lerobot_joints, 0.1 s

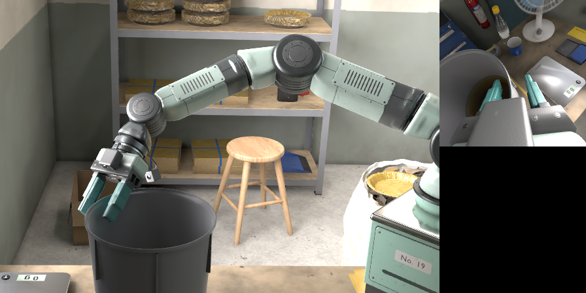R joints -18 68 45 60 8 42 -72, 464 519 248, -19 74 -65, 98 18 -8, 52. Camera -478 1250 865, 61 -70 -38, -74 -67 4
{"j1.pos": -17.6, "j2.pos": 68.2, "j3.pos": 45.3, "j4.pos": 60.0, "j5.pos": 8.2, "j6.pos": 42.0, "j7.pos": -72.0, "grip.pos": 55}

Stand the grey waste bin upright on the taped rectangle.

{"j1.pos": -17.3, "j2.pos": 67.5, "j3.pos": 45.5, "j4.pos": 60.6, "j5.pos": 8.3, "j6.pos": 41.8, "j7.pos": -72.0, "grip.pos": 55}
